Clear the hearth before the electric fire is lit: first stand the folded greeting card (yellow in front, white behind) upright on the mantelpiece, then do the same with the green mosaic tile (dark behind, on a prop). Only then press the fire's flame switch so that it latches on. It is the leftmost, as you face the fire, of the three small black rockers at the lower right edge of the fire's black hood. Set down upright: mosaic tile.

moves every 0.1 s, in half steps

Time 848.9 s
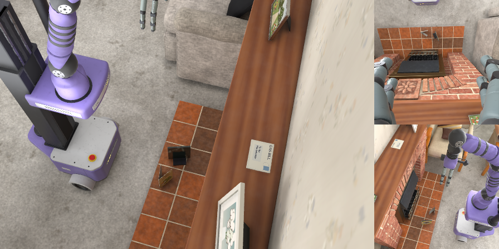C561 R478751498500600500527500596126t518426647i518574647m482574647r482426647e407730492

hold
R505512491504506498500t500506500i500494500m500494500r500506500
R514532481506514494500t500512500i500489500m500489500r500511500
R524554465512522491500t500511500i500489500m500489500r500511500
R534574452518532490500t500509499i500490499m500490499r500510499
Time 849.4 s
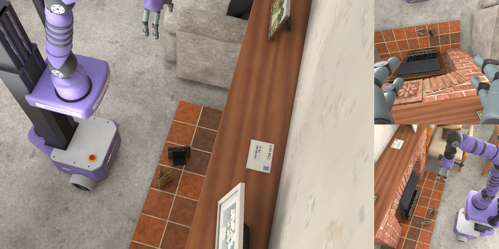C561 R482758494504600505536494593110t518437647i518563647m482563647r482437647e403729491

R536588445521538489500t500506500i500489500m500489500r500511500
R539596444522538487500t500505500i500490500m500490500r500510500
R536600445523540488500t500505500i500495500m500495500r500505500
R531604444524538491500t500506500i500497500m500497500r500503500
R528608447526536492500t500505501i500486500m500486500r500514500
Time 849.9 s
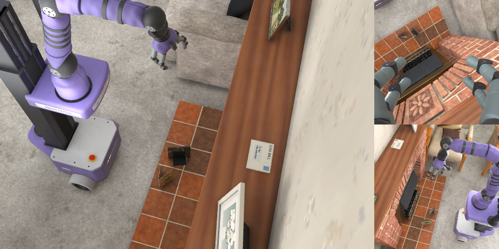C561 R493788478520595525568469567087t518448647i518551647m482551647r482449647e400729487

R523610451525536494500t500498500i500499500m500499500r500501500
R517610452524534496500t500500499i500501500m500501500r500499500
R514612454524532498500t500501500i500506500m500506500r500494500
R509614459523530500500t500502500
R505616461522528502500
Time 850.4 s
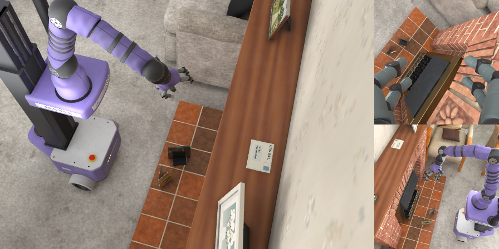C561 R497816467530588537582456536085t518449647i518550647m482550647r482450647e408732478

R500616465521526504500t500501500
R496618467521524504500
R490618470520522505500
R485618475519520507500
R483616478519520507500
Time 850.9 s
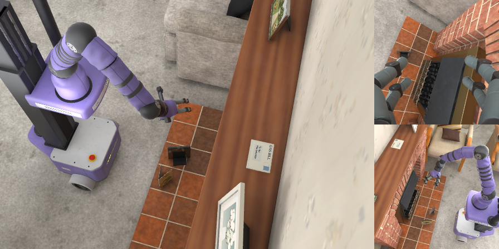C561 R496850458535581547590456508085t518450647i518550647m482550647r482450647e422743461

R477616479516518508500
R474618482514516508500
R472618485514514508500
R469616486513514510500
R469614486513514510500
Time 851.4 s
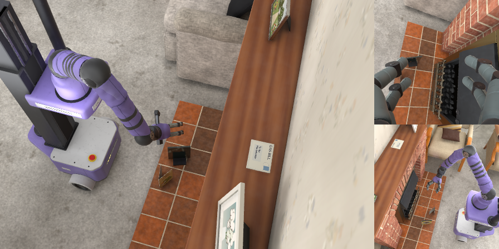C561 R488886453536576554593466486085t518450647i518550647m482550647r482450647e431762441

R469614486514514511500
R469616486514514511500e523596446
R469618486513514510500e518602450
R471616487512512512500
R467616485512512512500
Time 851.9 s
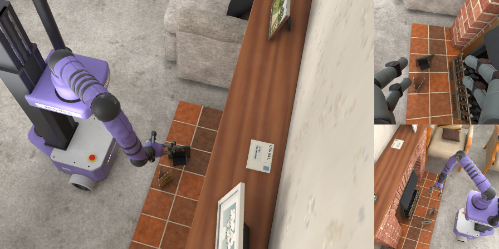C561 R479919449535572560593479470085t518450647i518550647m482550647r482450647e437791425

R470616489512514512500
R471616487513514513500
R469616486513512513500
R470610489512510512500
R474598489510510511500
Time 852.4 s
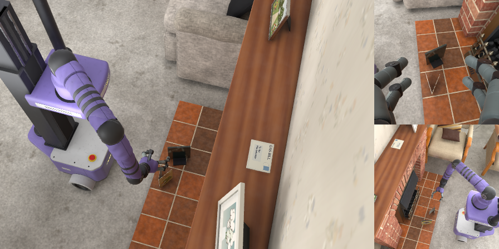C561 R471948447534568565591493459085t518450647i518550647m482550647r482450647e436824419

R478578489506510509500e494586506
R485554493506506506500
R492530498502504504500
hold
R498500499
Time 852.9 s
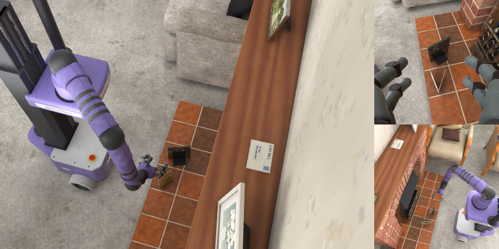C561 R468961445534567566589500454085t518450647i518550647m482550647r482450647e434839420

hold
R500500500
R500502500
R500512500e500514500
R500522500e500524500
R500532500e500534500
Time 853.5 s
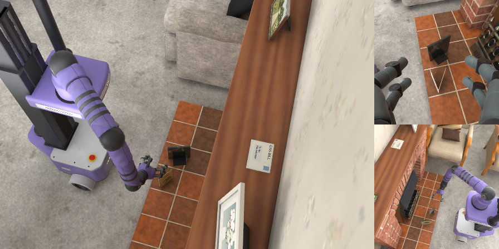C561 R468964445534567566589500454085t518450647i518550647m482550647r482450647e434842420

R500542500e499544502
R499544502e499546502
R500538500e500538500
R500538500e500540500
R500536500e500538500
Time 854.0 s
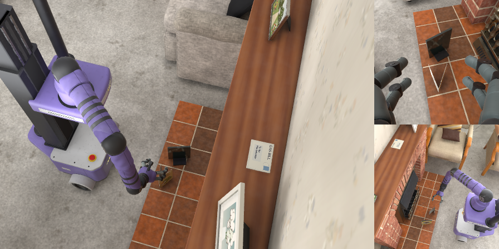C561 R468976445534567566589500454085t518450647i518550647m482550647r482450647e434853421

R500532500e500534500
R500530500e500530500
R500528500e501528498
R500536500e500538500
R500534500e500536500
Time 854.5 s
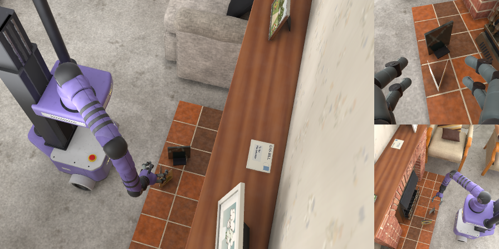C561 R468985445534567566589500454085t518450647i518550647m482550647r482450647e434863421

R500532500e500534500
R500530500e501530498
R500536500e500538500
R500534500e500536500
R500530500e501534498
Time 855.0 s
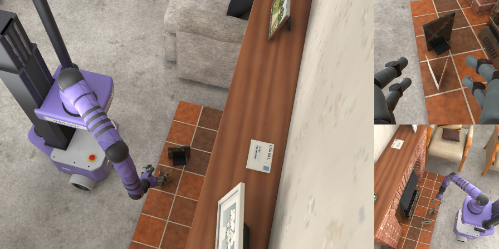C561 R468995445534567566589500454085t518450647i518550647m482550647r482450647e434872421

R500536500e500538500
R500536500e500536500
R500534500e500536500
R500532500e500532500
R500526500e501528498
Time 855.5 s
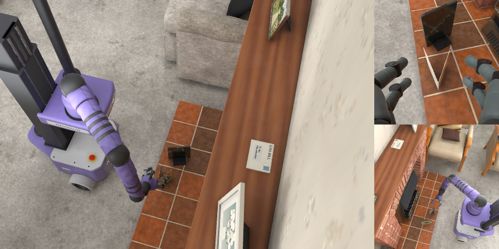C561 R468999445534567566589500454085t518450647i518550647m482550647r482450647e434882421

R500518500e502518497
hold
hold
hold
hold
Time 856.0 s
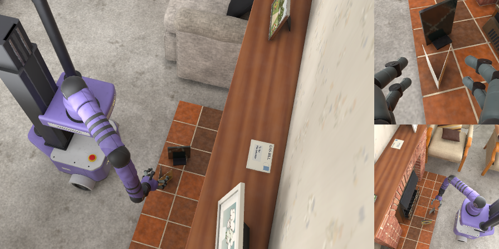C561 R468999445534567566589500454085t518450647i518550647m482550647r482450647e434884420

hold
R508520514500498500500t500502500i500499500m500499500r500501500
R517542526t500505500i500496500m500496500r500504500
R519554530
R517558526i500496500m500496500r500504500
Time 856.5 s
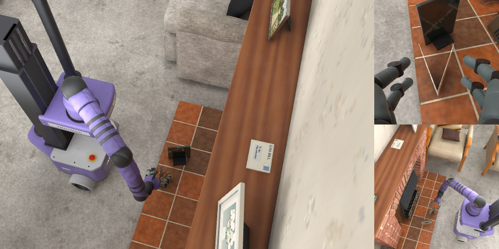C561 R471999450533567566589500455077t518454647i518547647m482547647r482453647e436892424

R513560522500500500500i500496500m500496500r500504500
R510556515t500501500
R505546510t500500499i500496500m500496500r500504500
R503536507t500509499i500485498m500485498r500515498
R502520501t500502500i500497500m500497500r500503500
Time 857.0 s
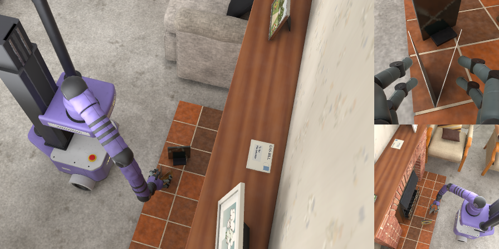C561 R473999454533567567589500455061t518459646i518536646m482536646r482464646e434908431

R500506500t500499500i500504500m500504500r500496500
hold
Rt500498500i500505500m500505500r500495500
Rt500503500i500496500m500496500r500504500
Rt500509500i500490500m500490500r500510500
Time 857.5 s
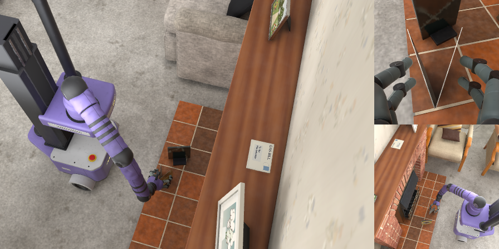C561 R473999454533567566589500455067t518458646i518541647m482541647r482459647e434909431

Rt500512500i500488500m500488500r500512500
Rt500512500i500488500m500488500r500512500
Rt500512500i500488500m500488500r500512500
Rt500512500i500488500m500488500r500512500
Rt500498500i500500499m500488500r500512500
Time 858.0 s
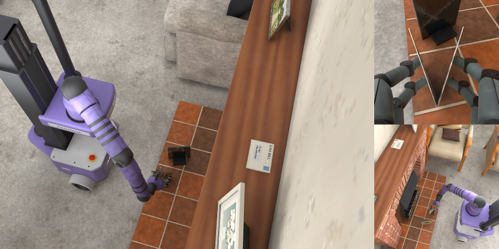C561 R473999454533567566589500455043t518471648i518530648m482522647r482478647e434909431

Rt500503499i500494498m500498499r500502499
Rt500507498i500488497m500497498r500503498
Rt500512497i500484496m500492496r500508496
Rt500512497i500484496m500491497r500510497
Rr500508497
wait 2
R500496500
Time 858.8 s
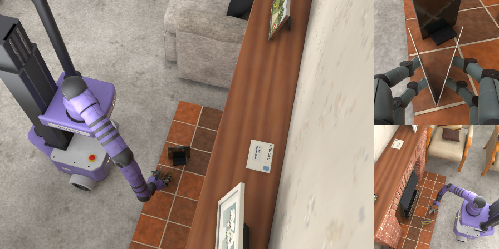C561 R473999454533567566589500455042t518471647i518529647m482520645r482481645e434909431

R500488500e503490502
R500478500e502478504
R500468500e501468503
R500458500e501458498
R500448500e503448495
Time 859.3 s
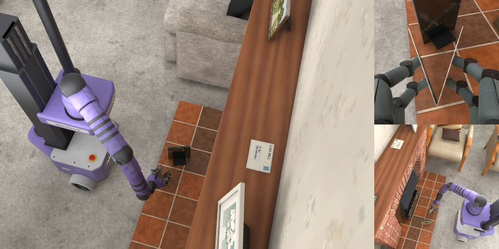C561 R473999454533567566589500455042t518472647i518529647m482520645r482481645e435901431

R500448500e503446495
R500454500e501456498
R500460500e499462502
R500460500e499462502
R500456500e501456498
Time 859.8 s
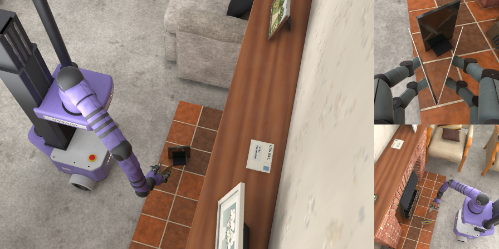C561 R473999454533567566589500455042t518472647i518529647m482520645r482481645e435888431

R500458500e501458498
R500464500e499464502
R500462500e499464502
R500460500e499462502
R500458500e500460500
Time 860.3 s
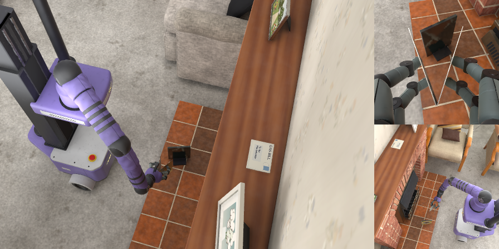C561 R473998453533567566589500455042t518472647i518529647m482520645r482481645e435877431

R499458502e500460500
R500458500m500493498r500506499e500458500
R500458500e500460500
R500462500e499462502
R500468500e497470505
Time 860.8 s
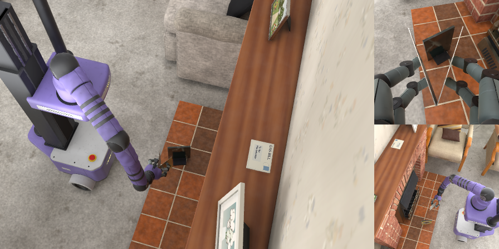C561 R473986454533567566589500455042t518471647i518529647m482520645r482480646e435865431

R500478500e496482507
R500490500
hold
hold
hold
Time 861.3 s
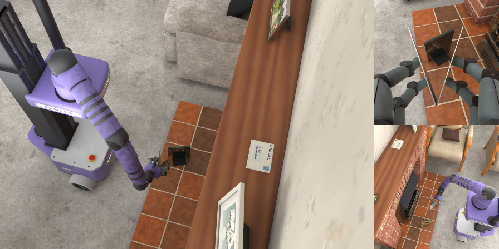C561 R473984454533567566589500455042t518471647i518529647m482520645r482480646e434863432

hold
R508474498500502500500
R519446495500506500500
R531422491500510500500
R538404491500512500500
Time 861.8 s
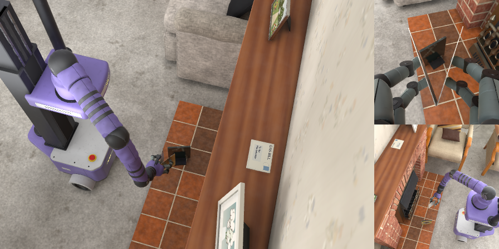C561 R477973453536567565587500451042t518471647i518529647m482520645r482480646e437851427

R542390488500512500500
R544386489500514500500e518386485
R544384489500514500500
R546386490503514499500
R545386488503514499500
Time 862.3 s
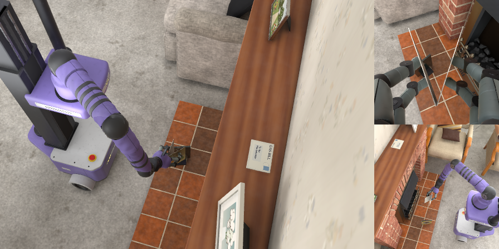C561 R491939449546567558579500438042t518472647i518529647m482520645r482480646e440820422

R545386488500514500500
R544382489500514500500t500512497m500494499
R541384490502514501500
R537382492503514499500e494402529
R535382493501514498500
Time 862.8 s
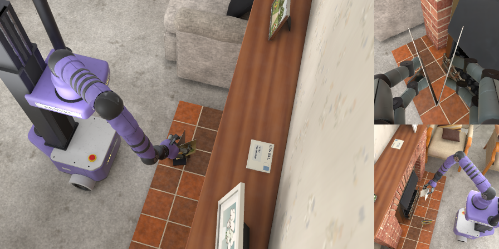C561 R503906446554567551569500428041t518472647i518529647m482520646r482481646e439791427

R532380494500516500500
R529380494500516500500
R526380495500516500500
R522378495500516500500
R518378497501518498500
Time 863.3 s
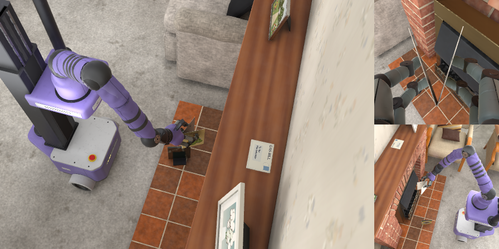C561 R511872444561567542556500417041t518472647i518529647m482520646r482481646e432764440

R515378498501518498500
R513378498500518500500
R510376499500518500500
R506376501500518500500
R503376502500518500500
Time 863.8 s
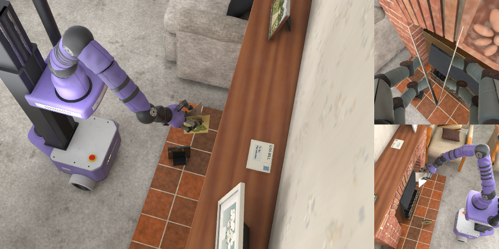C561 R513841444567567531542500409041t518472647i518529647m482520646r482481646e420743458

R501376503500518500500
R501376503500518500500
R501376503500518500500
R501376503501518498500
R501376503501520498500
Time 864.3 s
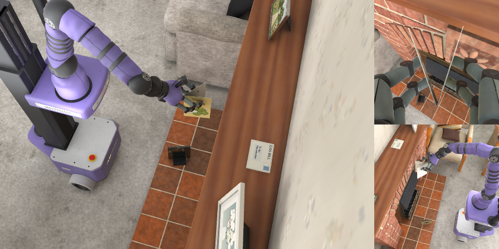C561 R514802444573567517524500403041t518472647i518529647m482520646r482481646e405732476

R503378502502520501500
R510378499502520501500
R521382496500522500500
R548396490500528500500
R576416483500532500500
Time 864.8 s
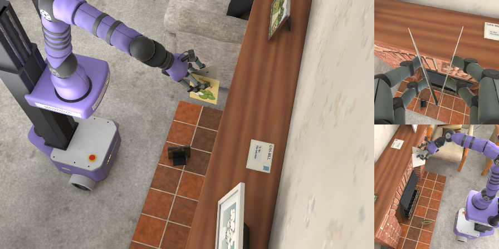C561 R522771442574567500501500400041t518472647i518529647m482520646r482481646e401729483

R602452475500530500500
R614480471501528498500
R619502469501528498500
R616514470499526497500
R602528475499522497500
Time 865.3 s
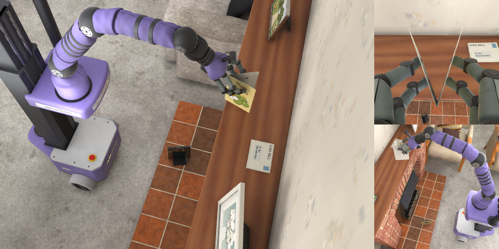C561 R553768434572567482475500403041t518472647i518529647m482520646r482481646e430742477

R580538481498516499500
R547538489498510499500
R519534495
R501522498
R499516497
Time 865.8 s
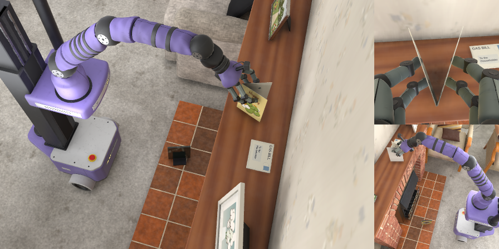C561 R561777431570567477469500405041t518472647i518529647m482520646r482481646e442751476

R500510500
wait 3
Rt500506498i500492498m500497499r500503499
Rt500499500i500499500m500499500r500501500
Ri500501500m500501500r500499500
Rt500499500i500501500m500502500r500498500
Rt500498500i500502500m500502500r500497500
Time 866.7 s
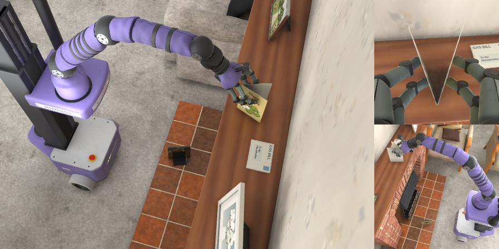C561 R561778431570567477469500405045t519470647i518531647m482522646r482479646e441751477

Rt500497500i500503500m500503500r500497500
Rt500492500i500508500m500513500r500487500
Rt500491500i500509500m500515500r500485500
Rt500495500i500505500m500512500r500487500
Ri500501500
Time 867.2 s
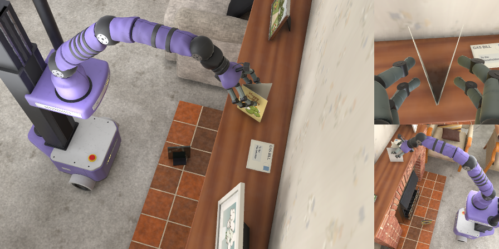C561 R561778431570567477469500405062t519461647i518539647m482537646r482464646e441751477

hold
hold
Rm500501500
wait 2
R496474502t500498499i500502499m500503500r500497500
R489448503t500498499
R477436507t500498500i500502500
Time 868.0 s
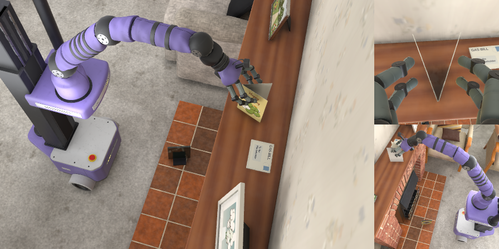C561 R560772432571567477469500405064t519460646i518540646m482540646r482460646e441751476

R462434512
R432450527
R405472536
R390490543
R389508545502498501500
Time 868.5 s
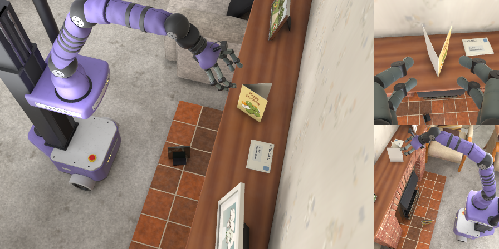C561 R543761438571566477469500405067t519459647i518541647m482541646r482459646e420735485

R394532548
R404554547
R427582543500498504500
R452604536501498505500
R477618530
